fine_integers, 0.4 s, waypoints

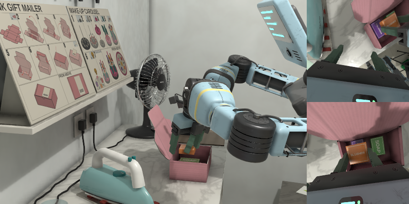R 554 -33 105, 34 -1 -94, 0 -100 1, 57. L 547 129 156, 21 -26 -94, -71 -70 3, 85. Base. Camera 388 1389 558, 20 -96 -20, -98 -21 1
55408,-3305,10534,30884,28,5425,5695,54730,12904,15642,27212,-11346,4482,8513,0,0,0

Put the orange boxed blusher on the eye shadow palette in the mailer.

55316,-3279,6432,30891,37,5436,5424,54759,12923,15629,27211,-11341,4480,8514,8,-4,-2
